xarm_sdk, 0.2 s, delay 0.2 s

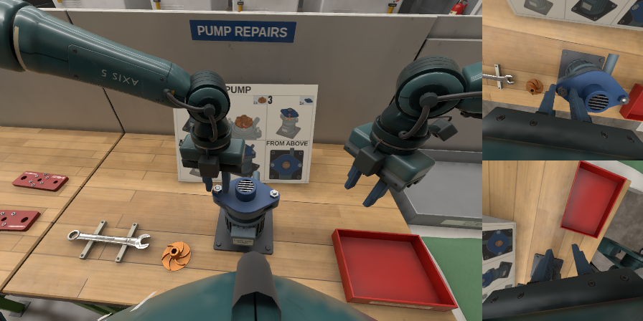R 366 -213 205, -1 0 -100, -88 -47 1, 36. L 392 69 171, -1 1 -100, -9 -100 0, 26. Base. Head 3 45. Camera 111 4 530, 71 4 -70, 5 -100 0
right.set_servo_cartesian([366.1, -213.2, 205.0, 179.2, 0.2, -62.0])
right.set_gripper_position(276)
left.set_servo_cartesian([392.3, 69.4, 170.7, -179.8, 0.7, -5.3])
left.set_gripper_position(202)
base.move(0.0, 0.0, 0.0)
head.move(2.9, 44.7)

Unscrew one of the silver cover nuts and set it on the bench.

left.set_servo_cartesian([392.6, 69.5, 170.1, -180.2, 0.6, -59.8])
head.move(2.8, 44.6)
